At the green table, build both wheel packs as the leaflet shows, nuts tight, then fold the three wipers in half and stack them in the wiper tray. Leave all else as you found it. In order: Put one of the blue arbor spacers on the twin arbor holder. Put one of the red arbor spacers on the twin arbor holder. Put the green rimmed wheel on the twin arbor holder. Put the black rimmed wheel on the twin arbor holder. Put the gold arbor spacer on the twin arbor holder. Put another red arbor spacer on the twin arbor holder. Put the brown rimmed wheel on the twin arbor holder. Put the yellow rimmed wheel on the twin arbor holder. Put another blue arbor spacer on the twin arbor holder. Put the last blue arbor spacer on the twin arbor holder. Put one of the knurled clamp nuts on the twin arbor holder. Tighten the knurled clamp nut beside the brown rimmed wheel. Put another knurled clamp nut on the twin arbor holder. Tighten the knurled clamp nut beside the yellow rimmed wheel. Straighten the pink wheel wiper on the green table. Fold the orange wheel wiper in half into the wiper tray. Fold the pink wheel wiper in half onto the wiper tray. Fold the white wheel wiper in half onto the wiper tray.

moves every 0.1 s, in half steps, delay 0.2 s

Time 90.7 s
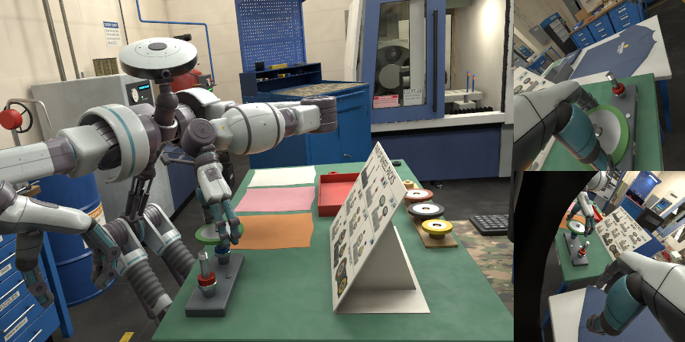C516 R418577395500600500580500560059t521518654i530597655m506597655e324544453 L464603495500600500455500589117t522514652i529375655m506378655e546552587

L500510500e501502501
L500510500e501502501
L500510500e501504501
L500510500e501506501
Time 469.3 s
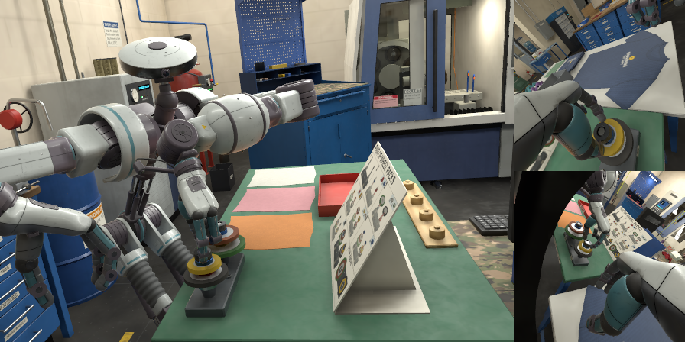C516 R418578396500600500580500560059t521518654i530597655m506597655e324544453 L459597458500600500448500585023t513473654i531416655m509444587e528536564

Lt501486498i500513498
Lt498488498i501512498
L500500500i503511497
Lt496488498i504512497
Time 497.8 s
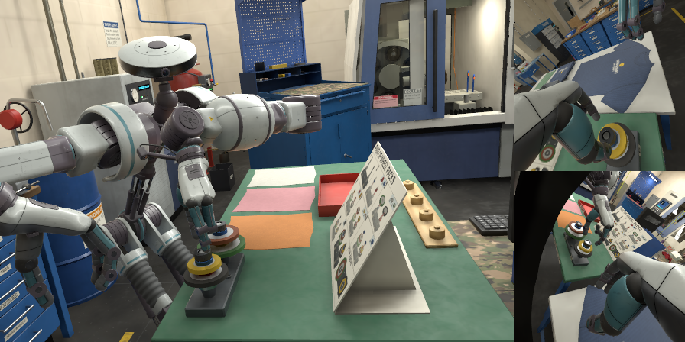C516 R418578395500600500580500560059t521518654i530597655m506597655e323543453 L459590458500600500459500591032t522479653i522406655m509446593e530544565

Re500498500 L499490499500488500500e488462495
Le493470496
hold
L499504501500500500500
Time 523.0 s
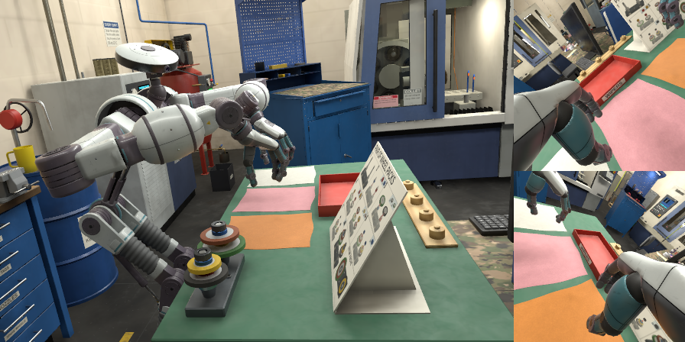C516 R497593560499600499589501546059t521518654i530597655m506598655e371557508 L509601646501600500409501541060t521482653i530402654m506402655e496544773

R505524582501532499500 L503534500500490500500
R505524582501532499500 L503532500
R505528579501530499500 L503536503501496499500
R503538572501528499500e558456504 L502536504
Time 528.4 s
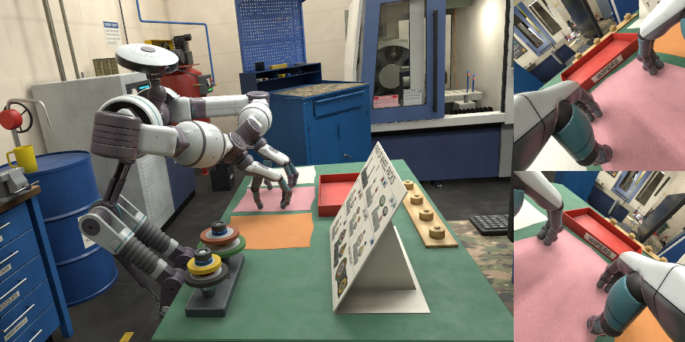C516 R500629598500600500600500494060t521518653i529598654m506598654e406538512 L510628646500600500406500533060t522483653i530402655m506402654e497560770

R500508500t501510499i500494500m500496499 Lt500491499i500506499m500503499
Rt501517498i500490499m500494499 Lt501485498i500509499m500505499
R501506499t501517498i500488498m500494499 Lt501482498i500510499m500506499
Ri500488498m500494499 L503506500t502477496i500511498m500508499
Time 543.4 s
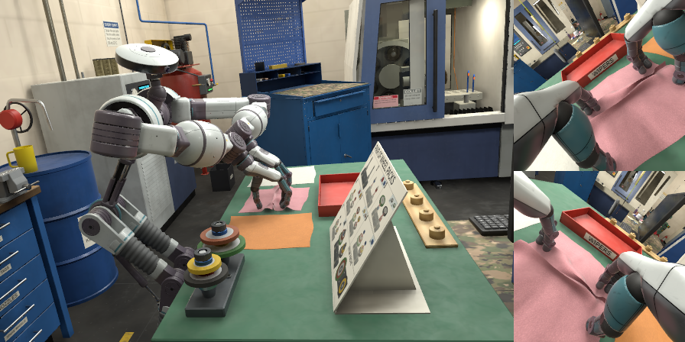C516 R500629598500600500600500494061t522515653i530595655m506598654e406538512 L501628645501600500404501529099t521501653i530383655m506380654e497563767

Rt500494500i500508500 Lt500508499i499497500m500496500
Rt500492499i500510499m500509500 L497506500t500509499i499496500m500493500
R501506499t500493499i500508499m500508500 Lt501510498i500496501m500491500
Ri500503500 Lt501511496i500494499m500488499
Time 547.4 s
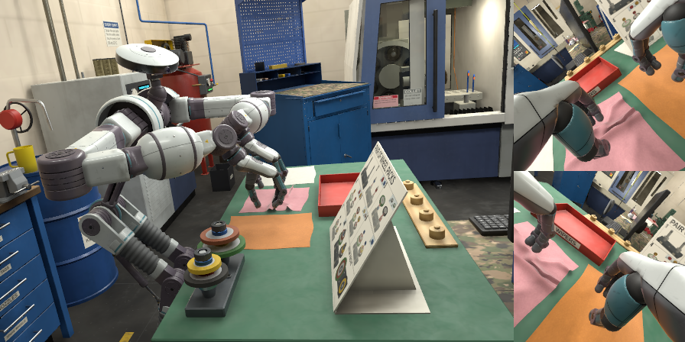C516 R495615565500600501600500496035t522530653i530586654m506585654e369560508 L499614612501600500404501529039t522472653i529414655m506412654e503556733

R492498442 L497498444i500499500e496498448
R492498442 L497498444e494496447
R492498442 L500498443i500499500e493498448
R492500442 L498500442e491502447
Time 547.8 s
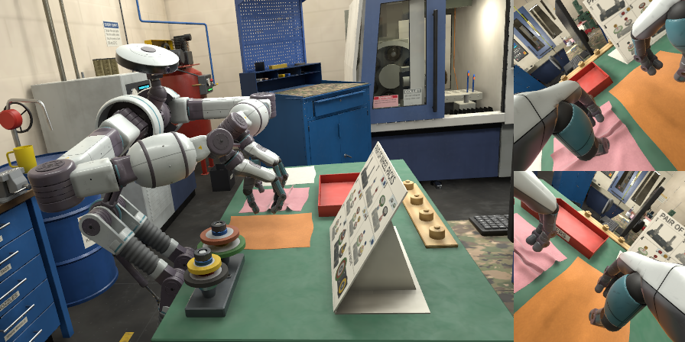C516 R494615553500600500600500497035t522530653i530586654m506585654e361567509 L499614600501600500404501529034t522469653i530415655m506414654e502557721

R492500442499498501500 L498498442e490500448
R491502444 L497502446e488502447
R493506448 L497506449e489504452
R493516454 L496518456e489510461
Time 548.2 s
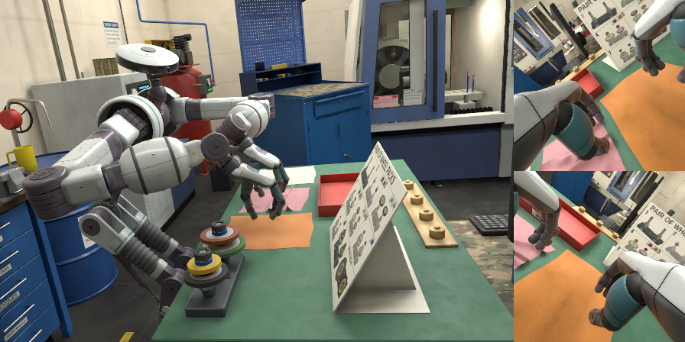C516 R492615541500600500600500498035t522530653i530586654m506585654e356571511 L499614588501600500404501529035t522470653i530414655m506414654e501556709

R494526462 L496526462e490514467
R494534471 L498534472
R497538479 L499538480e492538482
R499532486 L498532487499500501500e492548491
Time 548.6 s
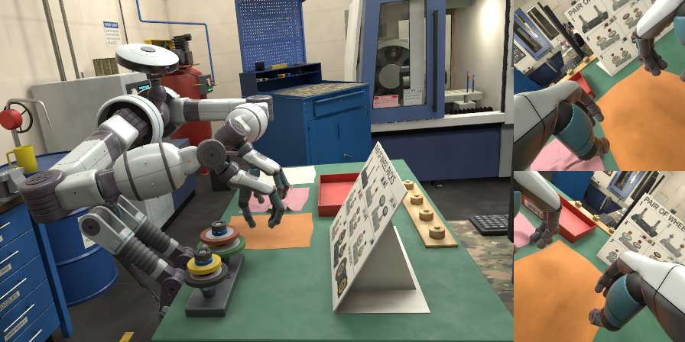C516 R491618531500600500600500498035t522530653i530586654m506585654e353574512 L498617579501600500404501529035t522470653i530414655m506414654e498558700

R500524492 L500524492e493548493
R498512496 L498512496
hold
hold
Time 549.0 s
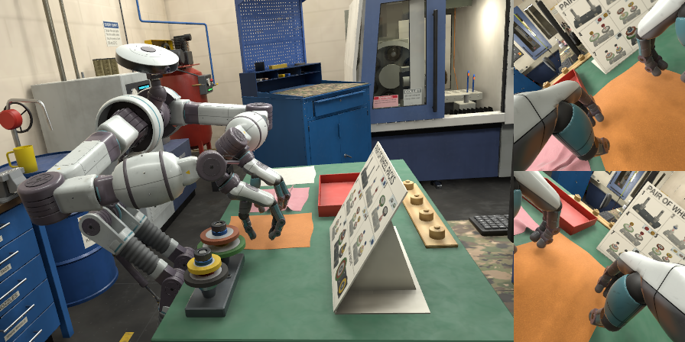C516 R490624527500600500600500498035t522530653i530586654m506585654e352575512 L498623575500600500404500529035t522470653i530414655m506414654e497566697

hold
hold
R499506501 L501506501
R499510501 L500510500
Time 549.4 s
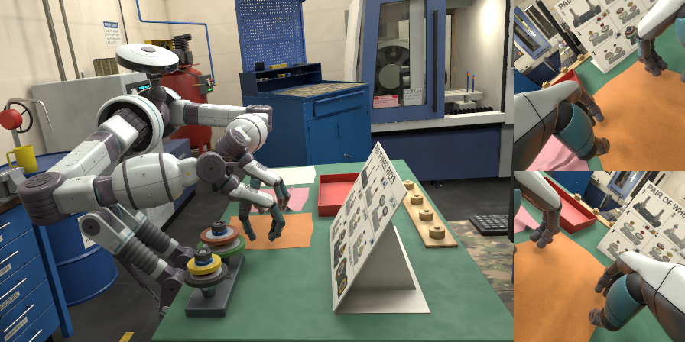C516 R490625527500600500600500498035t522530653i530586654m506585654e351575512 L497624575500600500404500529035t522470653i530414655m506414654e496568697

R496514502 L500514500
R496514502 L500514500
R497512500 L500512500
R500508500 L500508500
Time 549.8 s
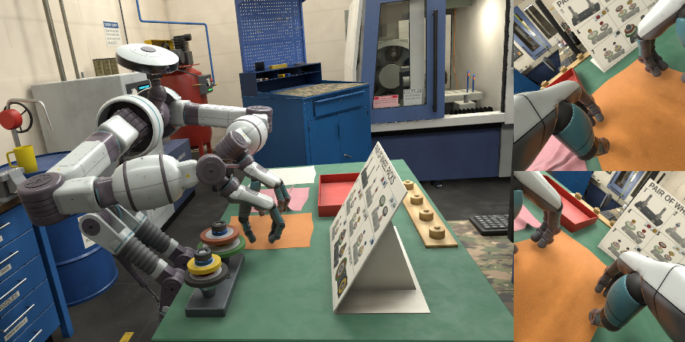C516 R490627527500600500600500498035t522530653i530586654m506585654e351576512 L498626575500600500404500529035t522470653i530414655m506414654e496569697

R500508500 L500506500
R500508500 L500506500
R500506500 L500508500
R500508500 L500508500
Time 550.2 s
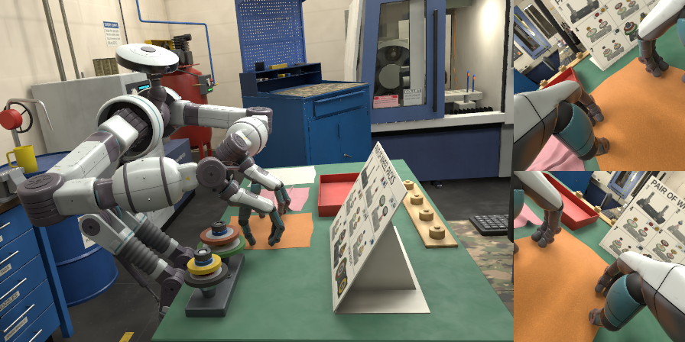C516 R489629527500600500600500498035t522530653i530586654m506585654e351576513 L498628575500600500404501529035t522470653i530414655m506414654e496570697

hold
hold
Rt500499500
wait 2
Rm499500501 Lt499501500
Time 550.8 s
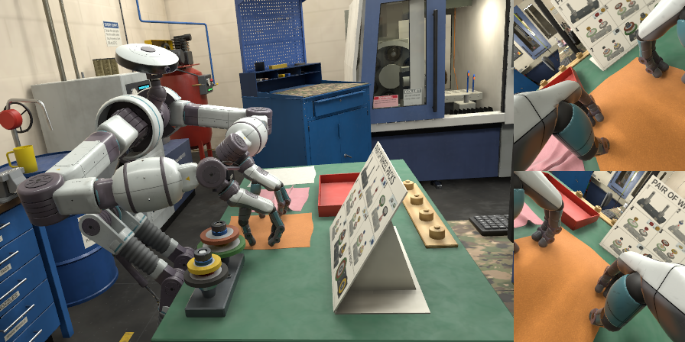C516 R489629528500600500600500498035t521530653i530585654m506585654e351576513 L498628575500600499404501529035t522470653i530414655m506414654e496570697

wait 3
Rm500501500
Rt500502500i500498500m500499500 Lt500498500i500502500m500502500
Rt501504500 Lt500496500m500501500
R501508499t501509498i500495499m500497499 Lt501491498i500506499m500503499
Rt501513497i500493498m500495499 Lt501486497i500508498m500505499
Rt501513497i500493498 Li500507498
Lm500504499
Rt500504500m500497500 L500506500t500496499i500502500m500504500
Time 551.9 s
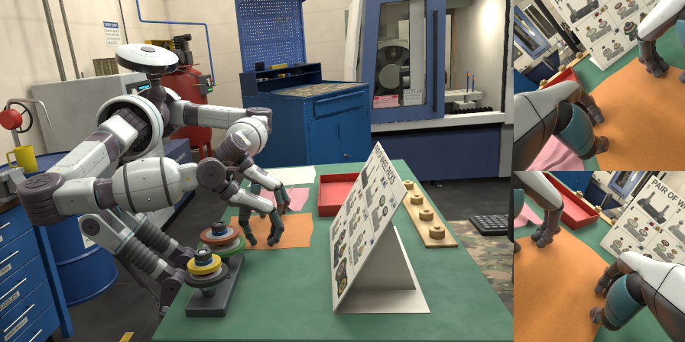C516 R490629528500600500600500498025t522537652i530582654m506583654e351576513 L497628575500600499404501529024t522463652i530420654m506416654e496570697

R497508500t500502500i500497500
Rt500501500 L497506500t499500500
Rt500498501i500500501 L497508500t499511503i500494502m500500501
Rt500501500i500499500m500496499 Lt499509503i500494502m500499501
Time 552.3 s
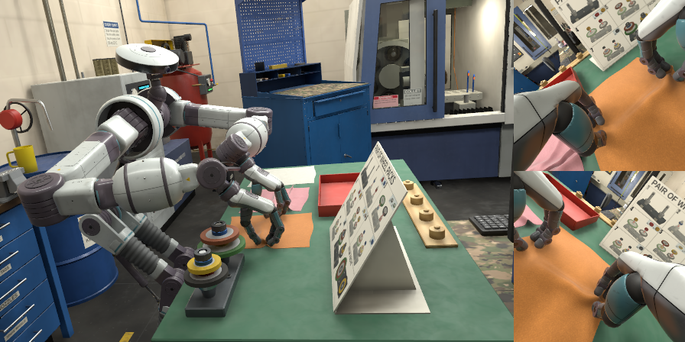C516 R490629528500600499600500498014t522545651i530576652m506581654e351576513 L498628575501600499404501530013t522455650i530424653m506419654e496570697

Rt500501500m500496500 Lt500503501i500498500
Rt500500501 Lt500496500i500504499m500502500
Rt500498501i500501501 Lt501493498i500506498m500503499
Rt500501500i500499501m501496500 Lt501493498i500506499m500504499
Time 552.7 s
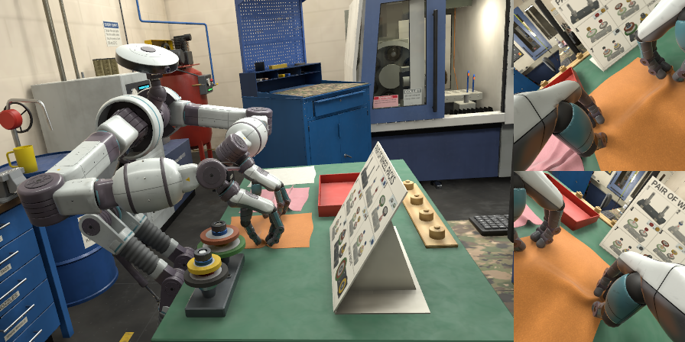C516 R490629528501600499600499499012t522545651i530575653m505580654e351576513 L498628575501600499404501529019t522459652i530421654m506418654e496570697

R497510497t500504499i500497500m501495499 L500508500t501493498
Rt500506499i500495499m500494499
Rt500506499m500494499 Li500501500m500504500
R496508499t500504499i500496499m500494499 Lt498509503i500496502m500498501
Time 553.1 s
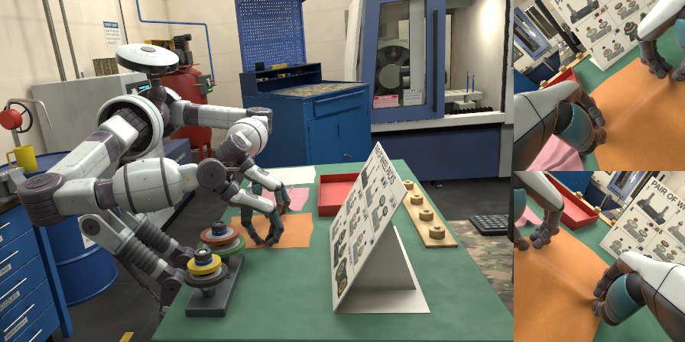C516 R490629527501600499600499499009t522547651i530574654m506578654e351576513 L498628575501600499404501530007t523451650i530427653m506419653e496570697

Rt500502499 Lt499509503m500499501
Rt500499500i500498499m500498500 Lt499501501i500501500m500501500
Rt499496501i500499500m500500501 Lt501493498i500504498m500504499
R499510499t500499501i500498500m500499501 Lt501492497i500505498
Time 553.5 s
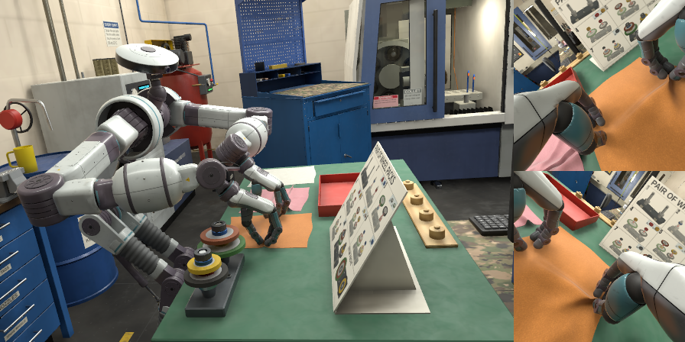C516 R490629528501600500600499498002t522550650i530573653m506572653e351576513 L498628575501600499404501530013t522456652i530425654m506418654e496570697

Rt500504499i500495499m500498500 Lt501494498
Rt501506499 L497508500
R497508500i500495498m500498499
Rt500504499i500495499
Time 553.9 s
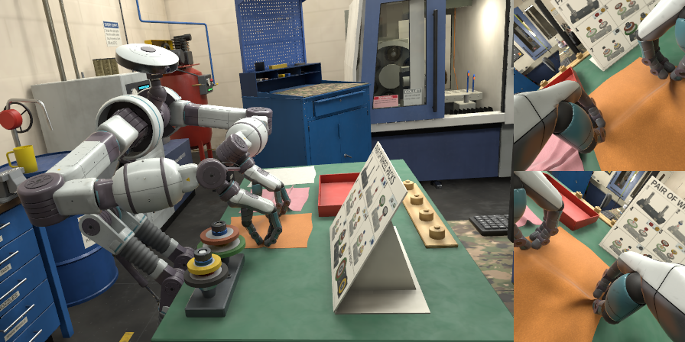C516 R490629528501600500600499498001t522550651i530571653m506572653e351576513 L498628575501600499404501530003t523448649i530430652m506419653e496570697

Rt500504499m500497500
hold
R497510500t500505498i500494498 L497508500
Rt500506498m500498499
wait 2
L497502500t500497499i500502500m500504500
L497494500t500495498i500503499
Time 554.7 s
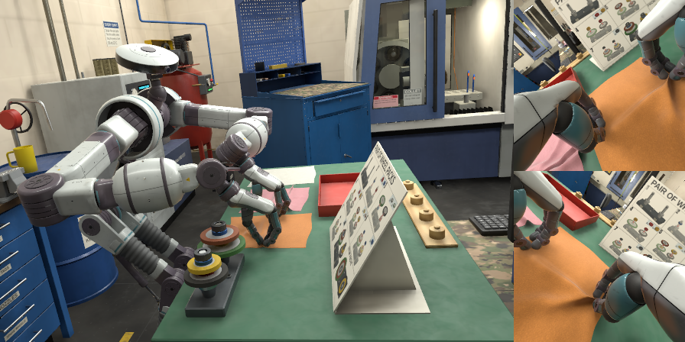C516 R490629528501600500600499498000t522551651i530570653m506569653e351576513 L498628575501600499404501530003t523448650i530430652m506419653e496570697

L497486500t500501500i500499500
L500480500t499509503i500495502m500500501
L497484495501506501500t499518504i500488502m500495501
L494490489501510501500t499520503i500486502m500491501
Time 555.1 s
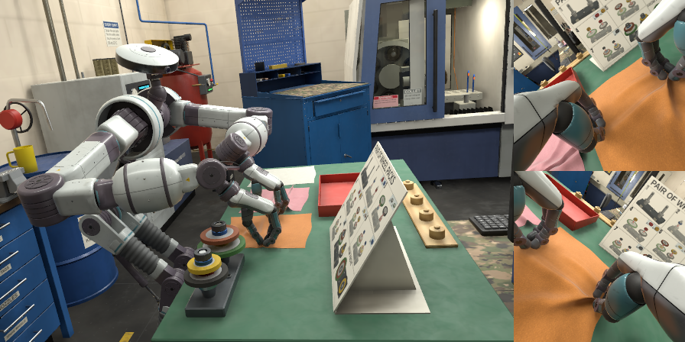C516 R490629528501600500600499498000t522551651i530571653m506569653e351576513 L498627575501600500404501529000t523447649i530430652m506423653e496570697

L495496490500508500500t500518502i500486501m500489501
Lt500514500i500488500m500490500
Lt500508500i500493500
hold
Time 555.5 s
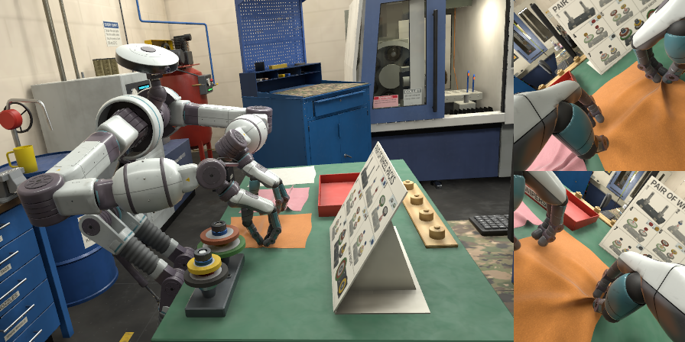C516 R490629528501600500600499498000t522551651i530571653m506569653e351576513 L497624574500600500406500534033t521468653i530415655m506414654e496569697

hold
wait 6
L500502497
hold
L499502499
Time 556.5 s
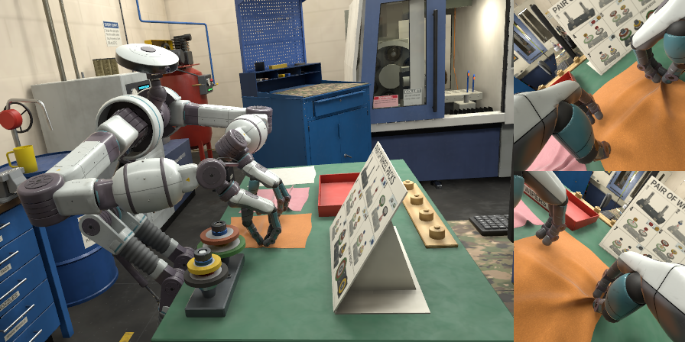C516 R490629528501600500600499498000t522551651i530571653m506569653e351576513 L497624574500600500406500534048t521476653i530408655m506408654e496569697

hold
hold
L501502499
L501506499
L503512500
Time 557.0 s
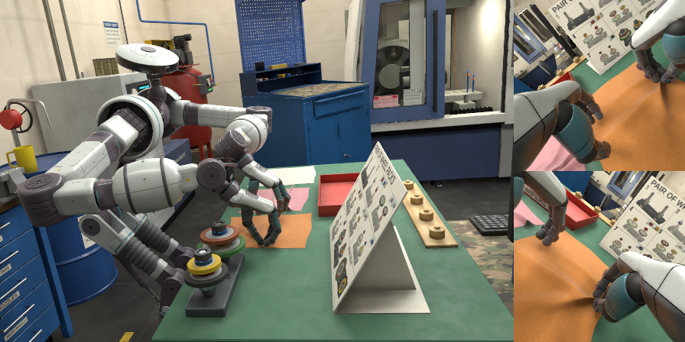C516 R490629528501600500600499498000t522551651i530571653m506569653e351576513 L497624574500600500406500534048t521476653i530408655m506408654e496569697

L503516500
L501516499
L499512499
L500508500
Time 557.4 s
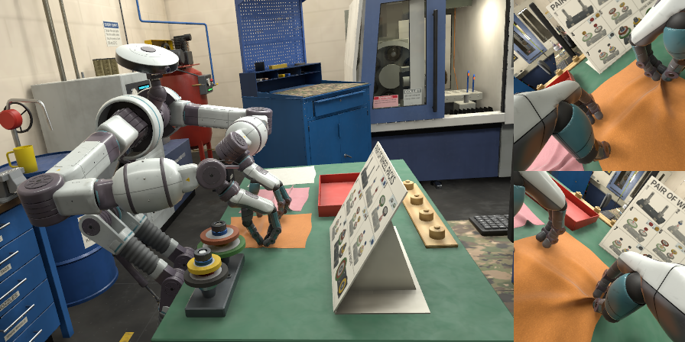C516 R490629528501600500600499498000t522551651i530571653m506569653e351576513 L497627574500600500406500534048t521476653i530408655m506408654e496570697

L500506500
L500508500501500501500
hold
hold
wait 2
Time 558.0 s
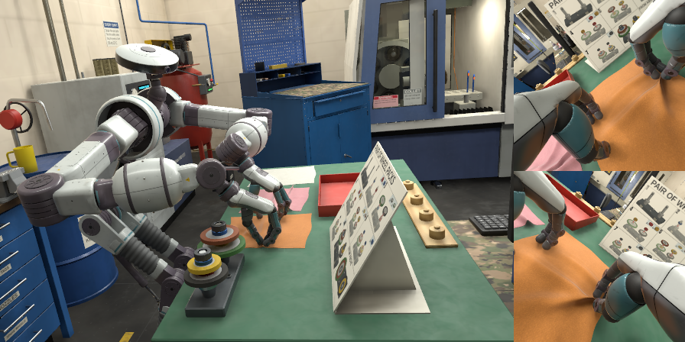C516 R490629528501600500600499498000t522551651i530571653m506569653e351576513 L497628573500600500406500534047t521476653i530408654m506408654e496571697

L501506499t500501500
hold
hold
L500506500
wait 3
L500508500500500500500t501493500i500504500m500502500
Lt501486498i500509499m500504499
Lt502480497i500512498m500506499
L503506500t502481496i500511498m500506499
Lt501487497i500510498m500506499
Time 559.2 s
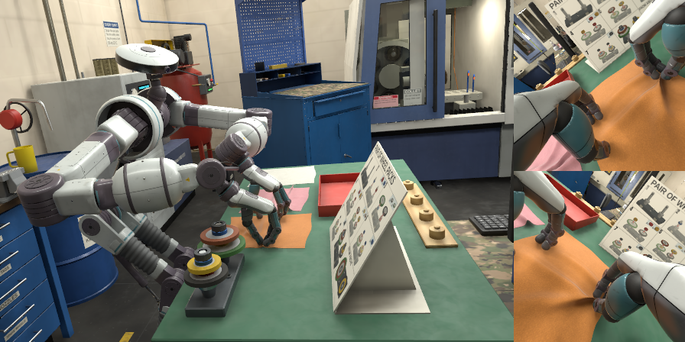C516 R490629528501600500600499498000t522551651i530571654m506569653e351576513 L496628574500600500406500534043t521474653i530411654m506410654e496571697

L500506500t500493498i500510498m500505499
Lm500505500
L499506499t500499501i500505500
Lt499503502i500502501m500501501
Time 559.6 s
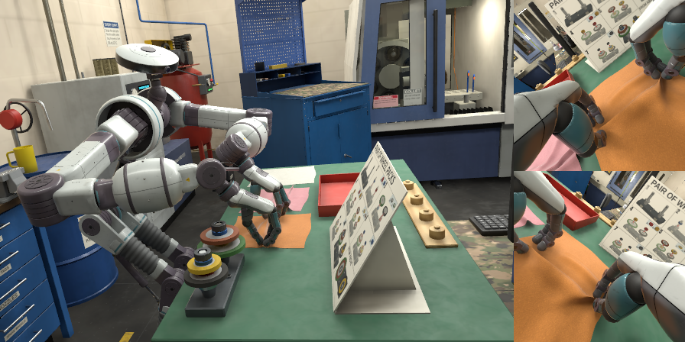C516 R490629528501600500600499498000t522551651i530571653m506568653e351576513 L497628573501600500406501534014t523454649i530421653m506418652e496571697

L497508500t499505502i500500501
Lt499505502m500501501
L500508500t500504501
Lt500505502i500498501m500500501
